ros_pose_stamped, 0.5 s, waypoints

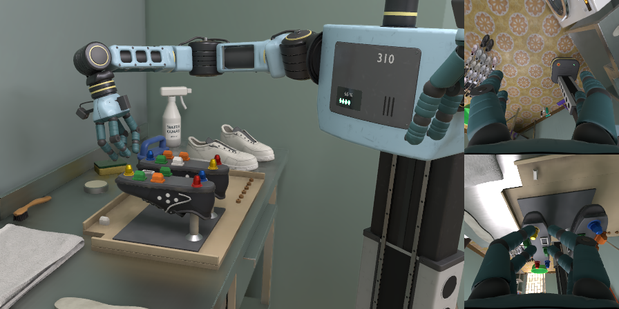R 441 -420 1101, -19 28 -94, -83 -56 0, 17, tips 19 -16 131, 19 17 131, -19 17 131, -19 -16 131. L 430 387 1312, 0 0 -100, 0 -100 0, 112, tips 19 66 131, 19 -66 131, -19 -66 131, -19 66 131. Base. Camera 850 578 1413, -56 -78 -28, -82 58 3
right_pose: {position: {x: 0.4409, y: -0.4205, z: 1.1009}, orientation: {x: -0.871, y: 0.460, z: 0.155, w: 0.081}}
right_gripper: {position: 0.0173}
right_thumb: {thumb_x: 0.0186, thumb_y: -0.0165, thumb_z: 0.1312}
right_index: {index_x: 0.0186, index_y: 0.0170, index_z: 0.1311}
right_middle: {middle_x: -0.0186, middle_y: 0.0170, middle_z: 0.1307}
right_ring: {ring_x: -0.0186, ring_y: -0.0164, ring_z: 0.1311}
left_pose: {position: {x: 0.4298, y: 0.3875, z: 1.3118}, orientation: {x: 1.000, y: 0.001, z: -0.001, w: 0.000}}
left_gripper: {position: 0.1117}
left_thumb: {thumb_x: 0.0186, thumb_y: 0.0661, thumb_z: 0.1310}
left_index: {index_x: 0.0186, index_y: -0.0661, index_z: 0.1310}
left_middle: {middle_x: -0.0186, middle_y: -0.0661, middle_z: 0.1310}
left_ring: {ring_x: -0.0186, ring_y: 0.0661, ring_z: 0.1310}
base: {forward: 0.0000, left: 0.0000, turn_left: 0.000}

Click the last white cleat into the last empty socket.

right_pose: {position: {x: 0.4987, y: -0.4566, z: 1.0465}, orientation: {x: -0.872, y: 0.458, z: 0.155, w: 0.079}}
right_index: {index_x: 0.0186, index_y: 0.0168, index_z: 0.1311}
right_middle: {middle_x: -0.0186, middle_y: 0.0171, middle_z: 0.1306}
right_ring: {ring_x: -0.0186, ring_y: -0.0161, ring_z: 0.1310}
left_pose: {position: {x: 0.4298, y: 0.3878, z: 1.3117}, orientation: {x: 1.000, y: 0.001, z: 0.000, w: 0.001}}
